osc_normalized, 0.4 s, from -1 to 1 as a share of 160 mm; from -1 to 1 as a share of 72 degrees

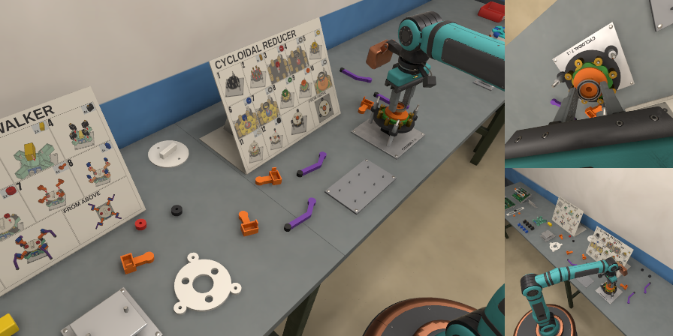R 620 -66 111, 1 -13 -99, -7 99 -13, 41. Base. Camera -38 772 741, 63 -36 -69, -43 -90 7

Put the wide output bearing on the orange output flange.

[0.000, 0.002, -0.048, 0.081, 0.005, 0.000, 0.44, 0.000, 0.000, 0.000]
